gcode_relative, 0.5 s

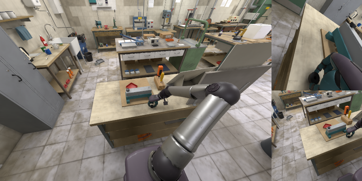R 495 -107 19, 0 0 -100, 39 92 0, 15, tips 14 25 124, 15 64 125, 6 45 63, -10 43 56, -22 42 51. Base. Camera 23 137 708, 71 -14 -69, -19 -98 0

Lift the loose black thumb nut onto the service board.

G91 G1 X0.4 Y1.1 Z1.7 A0.0 B0.0 C0.0 S18.0
M100 (thumb) -1.3 -16.8 3.0
M100 (index) -2.0 16.6 4.8
